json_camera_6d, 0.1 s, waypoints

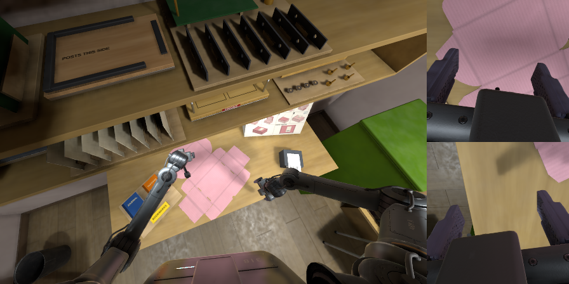R 279 276 826, 0 36 93, -47 -82 32, 94. L -168 83 823, -8 2 100, 98 -19 9, 94. Base. Head -5 69. Camera 972, 0 -36 -93
{"right": {"position": [0.279, 0.276, 0.826], "rotation": [-0.881, 0.441, -0.169, -0.472, -0.822, 0.318], "gripper": 0.094}, "left": {"position": [-0.168, 0.083, 0.823], "rotation": [-0.187, -0.982, 0.006, 0.979, -0.186, 0.085], "gripper": 0.094}, "base": [0.000, 0.000, 0.000], "head": [-0.087, 1.200]}

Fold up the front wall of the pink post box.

{"right": {"position": [0.279, 0.276, 0.826], "rotation": [-0.885, 0.434, -0.168, -0.465, -0.826, 0.319], "gripper": 0.094}, "left": {"position": [-0.048, 0.260, 0.808], "rotation": [-0.317, -0.943, 0.102, 0.916, -0.332, -0.226], "gripper": 0.094}, "base": [0.000, 0.000, 0.000], "head": [-0.079, 1.193]}
